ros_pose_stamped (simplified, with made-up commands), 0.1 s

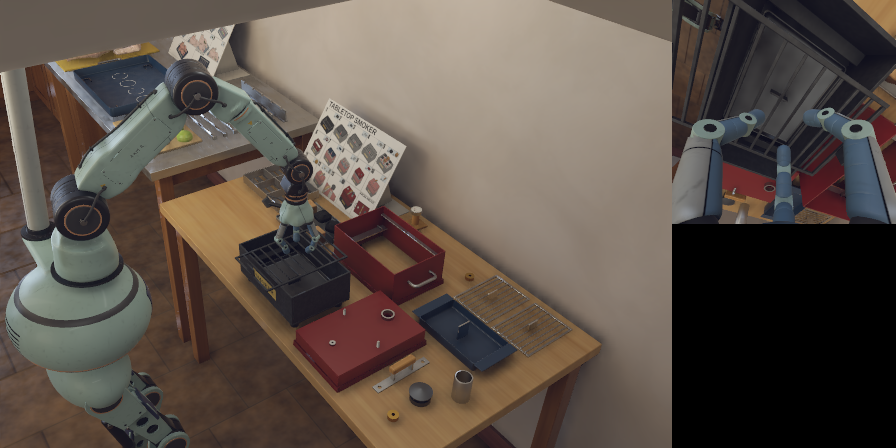R 499 -117 164, 0 0 -100, 100 -1 0, 50, tips 0 -33 147, 29 17 146, -29 16 147. Base. Camera -318 -1377 1301, 49 65 -58, 81 -59 2
pose: {position: {x: 0.4990, y: -0.1172, z: 0.1640}, orientation: {x: 0.711, y: 0.704, z: -0.001, w: 0.001}}
gripper: {position: 0.0503}
thumb: {thumb_x: 0.0000, thumb_y: -0.0329, thumb_z: 0.1468}
index: {index_x: 0.0286, index_y: 0.0169, index_z: 0.1462}
middle: {middle_x: -0.0289, middle_y: 0.0164, middle_z: 0.1466}
base: {forward: 0.0000, left: 0.0000, turn_left: 0.000}

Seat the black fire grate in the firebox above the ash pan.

pose: {position: {x: 0.4981, y: -0.1169, z: 0.1635}, orientation: {x: 0.711, y: 0.704, z: -0.001, w: 0.001}}
gripper: {position: 0.0552}
thumb: {thumb_x: 0.0000, thumb_y: -0.0390, thumb_z: 0.1468}
index: {index_x: 0.0336, index_y: 0.0199, index_z: 0.1462}
middle: {middle_x: -0.0339, middle_y: 0.0194, middle_z: 0.1467}
